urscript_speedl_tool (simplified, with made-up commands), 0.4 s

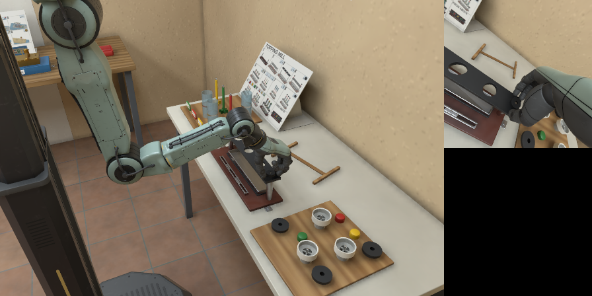R 148 764 940, 0 100 0, 92 0 38, 35, tips 19 29 148, 31 84 150, 8 83 150, -13 48 80. Base. Camera 898, -1 58 82, 100 2 0

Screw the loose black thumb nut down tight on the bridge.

speedl(in_tool([0.000, 0.000, 0.000, 0.00, 0.00, 0.00]), a=5)
rq_move(200)
set_thumb([-0.001, 0.011, 0.000])
set_index([0.000, -0.013, 0.000])
set_middle([0.000, -0.018, 0.001])
set_ring([0.000, 0.000, 0.000])
set_base([0.000, 0.000, 0.000])
